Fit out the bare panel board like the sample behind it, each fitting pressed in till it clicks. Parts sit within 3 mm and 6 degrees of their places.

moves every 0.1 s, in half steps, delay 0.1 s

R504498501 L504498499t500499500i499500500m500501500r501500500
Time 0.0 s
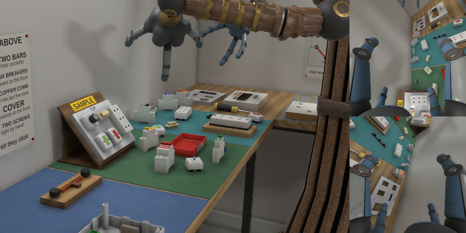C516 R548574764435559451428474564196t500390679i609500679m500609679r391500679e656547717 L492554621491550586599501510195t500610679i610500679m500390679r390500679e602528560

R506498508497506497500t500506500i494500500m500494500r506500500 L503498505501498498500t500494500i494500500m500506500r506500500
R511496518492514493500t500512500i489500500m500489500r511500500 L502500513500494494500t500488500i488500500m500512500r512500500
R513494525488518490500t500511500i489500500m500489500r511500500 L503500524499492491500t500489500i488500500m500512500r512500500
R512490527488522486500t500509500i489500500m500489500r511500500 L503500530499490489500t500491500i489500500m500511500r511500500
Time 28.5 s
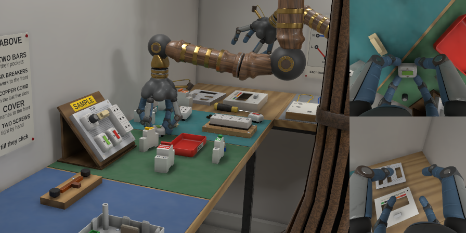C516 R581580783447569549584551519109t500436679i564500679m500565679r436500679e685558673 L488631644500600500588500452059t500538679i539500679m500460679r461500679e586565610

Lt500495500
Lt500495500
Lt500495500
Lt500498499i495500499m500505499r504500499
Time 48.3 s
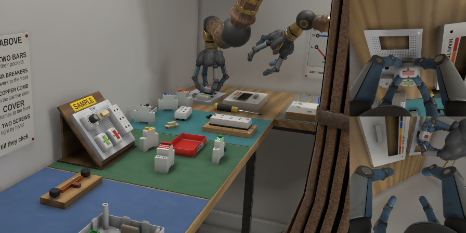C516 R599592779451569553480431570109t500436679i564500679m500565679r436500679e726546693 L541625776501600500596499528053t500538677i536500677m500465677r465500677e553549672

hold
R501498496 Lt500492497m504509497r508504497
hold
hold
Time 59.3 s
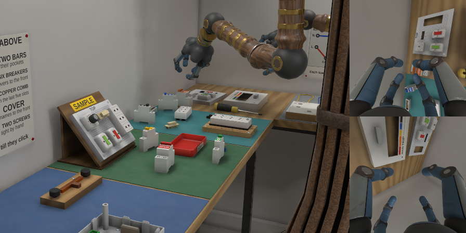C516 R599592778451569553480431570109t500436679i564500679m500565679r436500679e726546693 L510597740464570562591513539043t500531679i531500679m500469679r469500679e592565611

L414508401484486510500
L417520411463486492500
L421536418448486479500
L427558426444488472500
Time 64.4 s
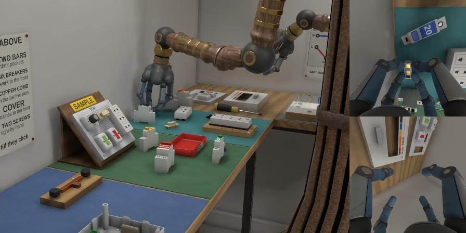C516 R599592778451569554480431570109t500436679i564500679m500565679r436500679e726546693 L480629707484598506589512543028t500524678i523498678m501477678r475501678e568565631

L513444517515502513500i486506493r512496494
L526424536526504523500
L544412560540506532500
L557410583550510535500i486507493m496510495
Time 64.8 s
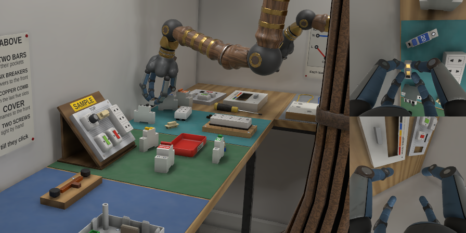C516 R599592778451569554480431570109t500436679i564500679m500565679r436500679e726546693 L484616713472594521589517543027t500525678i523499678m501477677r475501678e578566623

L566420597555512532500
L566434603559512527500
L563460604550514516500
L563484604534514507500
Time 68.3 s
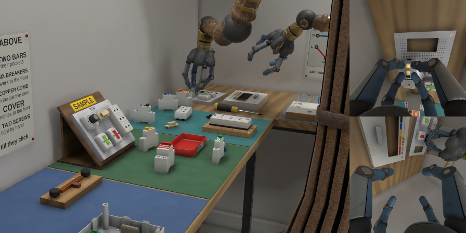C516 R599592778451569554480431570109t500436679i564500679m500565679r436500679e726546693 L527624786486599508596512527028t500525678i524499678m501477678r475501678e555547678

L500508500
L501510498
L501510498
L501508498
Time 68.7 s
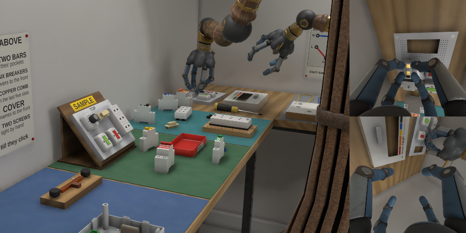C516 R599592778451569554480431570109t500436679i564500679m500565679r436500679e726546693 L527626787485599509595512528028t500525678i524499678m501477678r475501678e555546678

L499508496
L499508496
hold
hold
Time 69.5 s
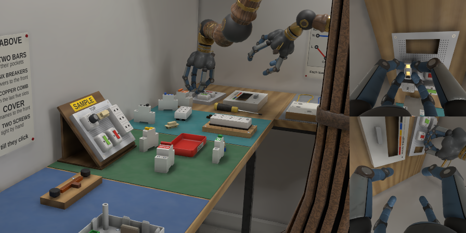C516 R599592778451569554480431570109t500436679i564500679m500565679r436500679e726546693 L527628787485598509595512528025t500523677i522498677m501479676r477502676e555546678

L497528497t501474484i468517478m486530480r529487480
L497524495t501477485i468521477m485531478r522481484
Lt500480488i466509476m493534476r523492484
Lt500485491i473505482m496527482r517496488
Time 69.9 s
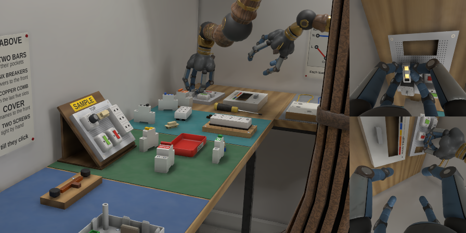C516 R599592778451569554480431570109t500436679i564500679m500565679r436500679e726546693 L527630787486598509596511527017t500517674i519490676m507480676r488508671e555546679

L499510491t500495497i490503495m497510495r506498496
L499500491t500501500i500501500m499500500r499500500
L498492493t500502500i501501500m499499500r498500500
L500484494t500502500i501501500m499499500r497500501
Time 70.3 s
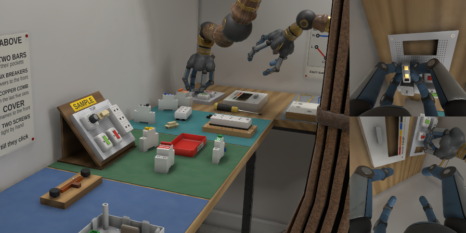C516 R599592778451569553480431570109t500436679i564500679m500565679r436500679e726546693 L527630787486599509596511527021t500519674i521489677m508479676r487509671e555546678

L501484496t500502500i501501499m499498499r497499500
L501488496t500506501i507503500m498493500r492498502
Lt500512503i513505501m495489501r485495505
L501496498t500512503i513509502m494490502r485494506
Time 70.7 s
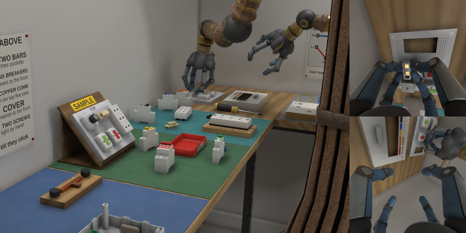C516 R599592778451569554480431570109t500436679i564500679m500565679r436500679e726546693 L527627786485598509595512528030t500524675i525491676m507474676r482507672e555547678

Lt500507503i508507502m495494502r488494505
Li502505501r493496503
Lt500501501r496498502
hold
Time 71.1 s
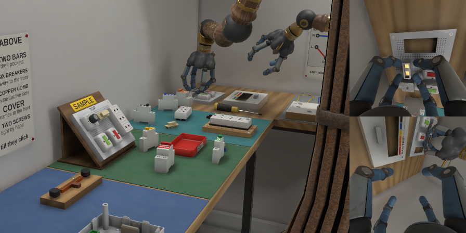C516 R599592778451569553480431570109t500436679i564500679m500565679r436500679e726546693 L527627787485599509595512528048t500534679i535499678m501466678r468501678e555546678

Lm499499500
L499500496
Lt500498500i498500500m499502500r502499500
L501500496t500495500i496500500m500504500r504499500
Li496500500
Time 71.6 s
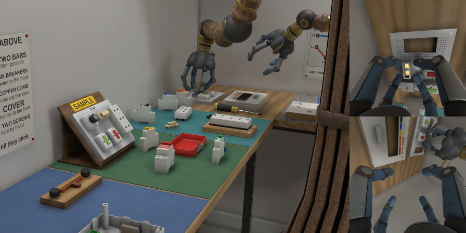C516 R599592778451569554480431570109t500436679i564500679m500565679r436500679e726546693 L527628786485599509595512528047t500533679i534500679m500466679r467500679e555547678

Lt500495500i500501500m500504500r504500500
Lt500495500m500504500r505500500
Lt500495500m500504500
Lt500495500i501500500m500505500r505500500
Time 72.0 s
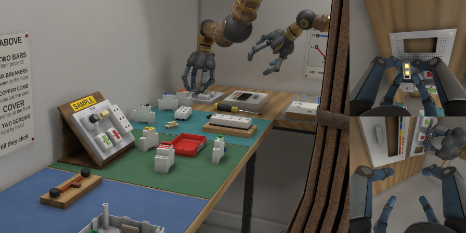C516 R599592778451569554480431570109t500436679i564500679m500565679r436500679e726546693 L527628786485598509595512528036t500527679i533500679m500471679r472500679e555547678

Lt500495500m500499500r505500500
Lt500495500m500499500r502500500
Lt500498500r499500500
Lt500497498i493500498m499510497r507500497
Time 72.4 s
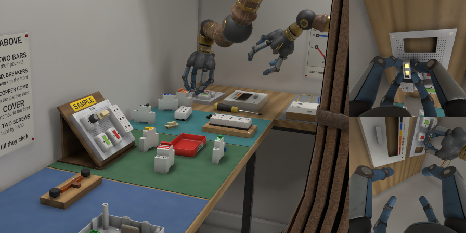C516 R599592778451569554480431570109t500436679i564500679m500565679r436500679e726546693 L527628786485599509595512528031t500521679i534500679m501471679r475500679e555547678

Lt500493495i486500494m499517493r514500493
Lt500489493i482500491m499521490r519500490
Lt500493496i491501496m499512494r511499495
Li494502498m498511495r509497496
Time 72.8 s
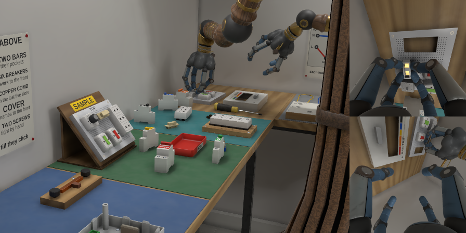C516 R599592778451569553480431570109t500436679i564500679m500565679r436500679e726546693 L527628786485599509595512528026t500521678i528498676m502475678r479502677e555547678

Li495503498m497511495r508496496
hold
Lt500491496i490504496m497514493r512495494
L499502497t500483491i480504490m496525486r522495487
L499508497t500478486i472504484m496532479r529495480
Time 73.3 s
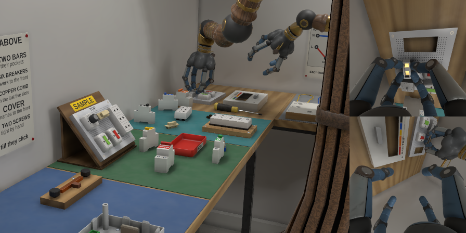C516 R599592778451569554480431570109t500436679i564500679m500565679r436500679e726546693 L527628786485599509595512528025t500520678i528498677m502475678r480502677e555547678

L501518498t500477485i471504483m496534478r531495479
L501530496t500475483i467505479m495538474r533495476
L499532496t500474481i465507476m492539471r534493475
L498534493498500499500t500474482i463505474m493540471r534496473
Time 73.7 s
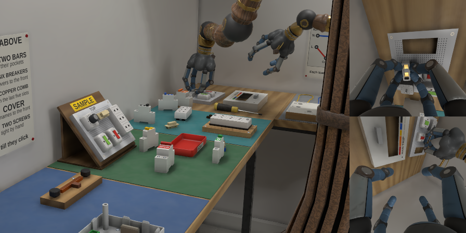C516 R599591778451569554480431570109t500436679i564500679m500565679r436500679e726546693 L527630787485598510595512528018t500516675i525494674m507479675r486505673e555546679

L498534493m493539471
L496528492t500482488i472505483m495531480r525496481
L496516492t500495497i491504496m496511495r508498495
L494502492t500502501i502503501m498500500r498500501
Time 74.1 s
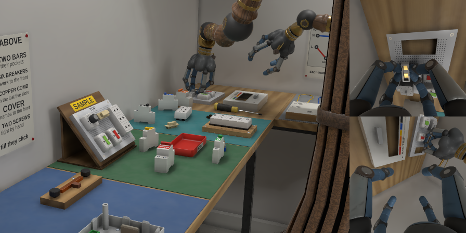C516 R599592778451569554480431570109t500436679i564500679m500565679r436500679e726546693 L528630787485598509595511527016t500515673i523490673m510479675r488505672e555546679

L493492496t500502501i503503501m498499500r497500501
L492484499t500502500i503502500m498498500r497499500
L496482499t500502500i502502500m498498500r497499500
Lt500508501i507503501m497494501r491498502
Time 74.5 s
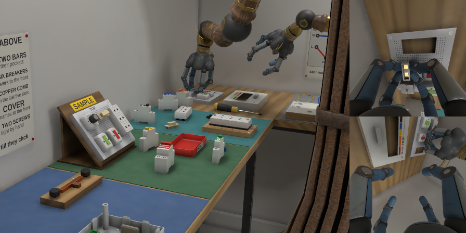C516 R599592778451569553479431570109t500436679i564500679m500565679r436500679e726546693 L526628787485599509595512528023t500519675i527492674m509476676r484506673e555546679

L501494496t500514503i512505503m495489502r483496504
L501496498t500513503i512506503m493489502r485496504
Li507505503m494494502r489497503
Lt500503501i502503502r495498502
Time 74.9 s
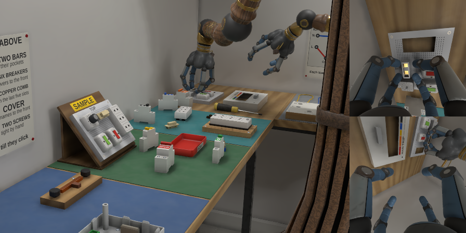C516 R599592778451569554480431570109t500436679i564500679m500565679r436500679e726546693 L526627787485599508595512528048t500533678i539498678m502466678r468501677e555546679

Li498502501
Lt500501501i497501501
Li496501500
L499492497496500492500r499500500
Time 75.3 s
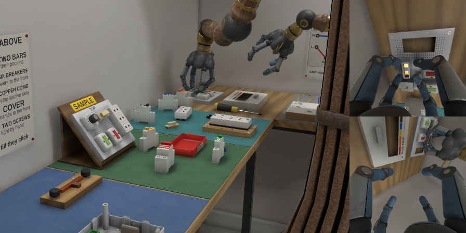C516 R599592778451569554480431570109t500436679i564500679m500565679r436500679e726546693 L526627787485599508595512528049t500534679i537500679m501466679r466500678e555546679

L496486499490500484500
L491484503489500482500
L486484506489500482500
L489488503494500487500
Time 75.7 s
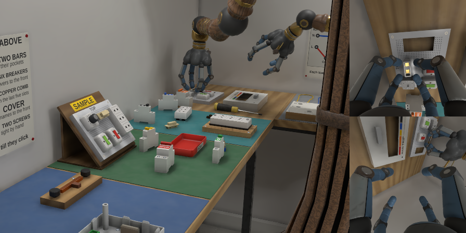C516 R599592778451569554480431570109t500436679i564500679m500565679r436500679e726546693 L525625788498600501596502527049t500535679i535500679m501466679r465500678e551539687

hold
hold
Lt500497500i497500500m499502500r502500500
Lt500495500i495500500m499504500r504500500
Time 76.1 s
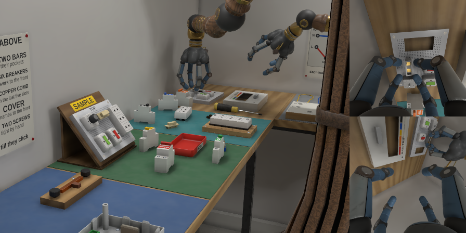C516 R599592778451569554480431570109t500436679i564500679m500565679r436500679e726545693 L524624788500600500596500527048t500534679i535500679m500466679r466500678e550538688

Lt500495500m500504500
Lt500495500i495500500m500504500r504500500
Lt500495500i495500500m500504500r504500500
Lt500495500i495500500m500504500r504500500
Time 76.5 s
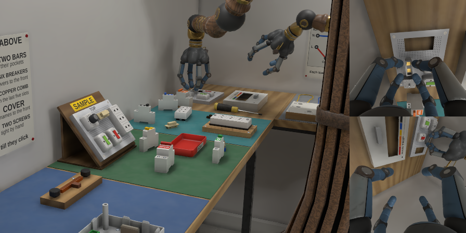C516 R599592778451569553480431570109t500436679i564500679m500565679r436500679e726546693 L524624788500600500596500527037t500527679i529500679m500471679r470500679e550538688

Lt500495500i495500500m500505500r504500500
Lt500495500i495500500m500505500r504500500
Lt500495500i495500500m500505500r504500500
Lt500495500i494500500m500505500r504500500
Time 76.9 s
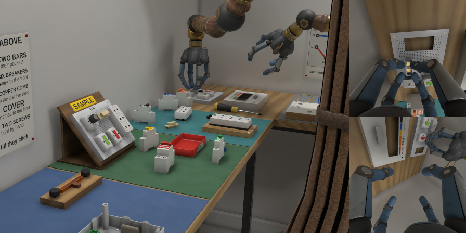C516 R599592778451569554480431570109t500436679i564500679m500565679r436500679e726546693 L524624788500600500596500527026t500522679i523500679m500476679r475500679e550538688

Lt500500499i494500500m500505500r505500500
Li494500499m500505500r505500500
Li500500499m500505500r505500500
Lt500501500m500505500r505500500
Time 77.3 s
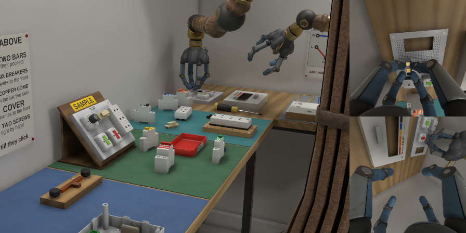C516 R599592778451569554480431570109t500436679i564500679m500565679r436500679e726546693 L524624788500600500596500527020t500522678i519500679m500481679r480500679e550538688

Lm500505500r505500500
Lm500505500r505500500
Lm500501499r506500500
Lt500493497i489500495m500512493r511500494
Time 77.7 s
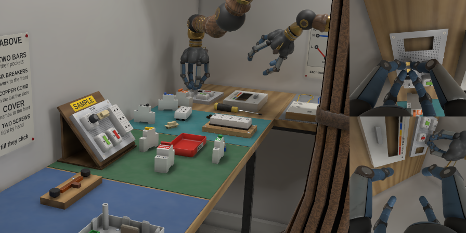C516 R599592778451569554480431570109t500436679i564500679m500565679r436500679e726546693 L524624788500600500596500527018t500522679i521500679m501485680r485500679e550538688

Lt500478487i468500479m499533476r530500477
Lt500467476i454500461m499546458r543500459
Lt500469475i457499459m499545455r543498457
Lt500507505i508498506m499495504r494498505
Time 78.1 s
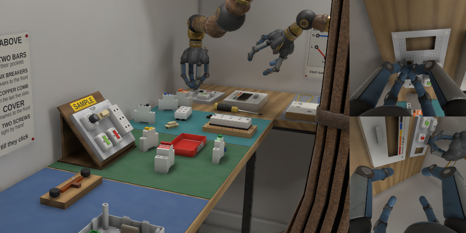C516 R599592778451569554480431570109t500436679i564500679m500565679r436500679e726546693 L524624788500600500596500527001t500513674i509502673m501492675r493502674e550538688

Lt500505505i507499506m500495504r494499505
hold
Lt500499501i501499502
Lt500496500i499499501
Lt500495500
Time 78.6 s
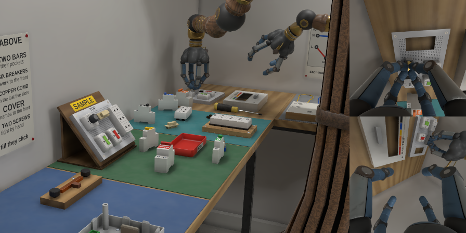C516 R599592778451569554480431570109t500436679i564500679m500565679r436500679e726546693 L524624788500600500596500527010t500517679i514502678m501487679r487501679e550538688

Lt500494497i493499496m500509495r509500495
Lt500481487i473498481m500529480r529500480
Lt500471478i460498467m499542465r542499465
Lt500476483i465498473m499537471r537499471
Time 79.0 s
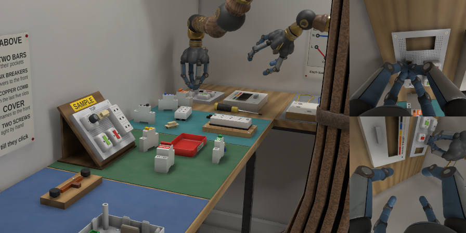C516 R599592778451569554480431570109t500436679i564500679m500565679r436500679e726546693 L524624788500600500596500527001t500512677i510502676m501491677r491501677e550538688

Lt500502502i503498503m499496502r496499502
Lt500502501i501499501m498500500r500499500
Li501500500r500499499
Lt500497500i499500501m499502501r501499501
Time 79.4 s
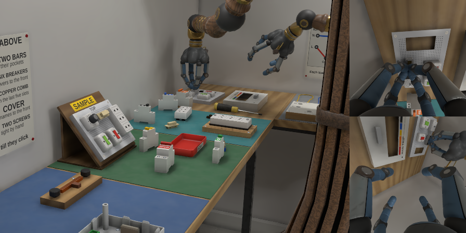C516 R599592778451569554480431570109t500436679i564500679m500565679r436500679e726546693 L524624788500600500596500527006t500514678i512501678m500488678r489500678e550538688

L501510498m499503500r502499501
L501520496m499504500r503499501
L500536494t500495499i497500500m499506499r505500499
L500548494t500495500i496500500r505500499
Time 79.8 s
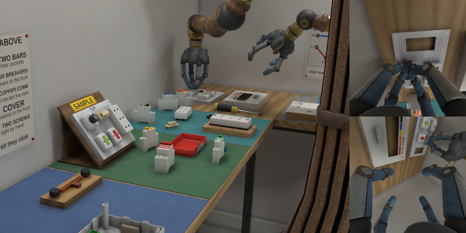C516 R599591778451569554480431570109t500436679i564500679m500565679r436500679e726545693 L524625789500600501596500527005t500512679i511500679m500487681r489499680e550537689

L500544494r505501499
L504538489t500503500i505501502m501500497r498502499
L504524487t500504499i508501502m502499497r497502498
L504508489i509501503
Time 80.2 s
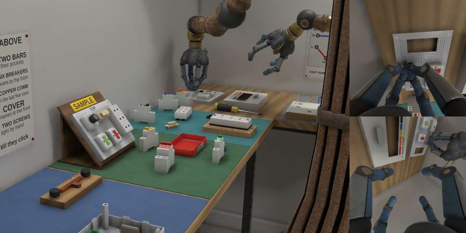C516 R599592778451569554480431570109t500436679i564500679m500565679r436500679e726546693 L524626789500600502596500527004t500510679i508499676m498486681r489498680e550536689

L504494489i509501504
L503486490i505501503
L504486493t500502501
Li499500500
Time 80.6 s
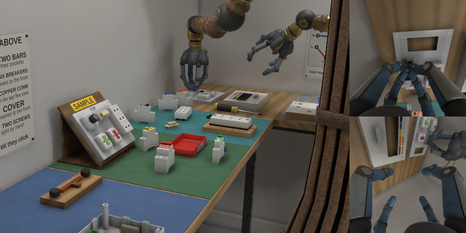C516 R599592778451569553479431570109t500436679i564500679m500565679r436500679e726546693 L524625788500600500596500527008t500514678i515500679m500486679r486500679e550538688

hold
Lt500499500
Lt500499500
hold
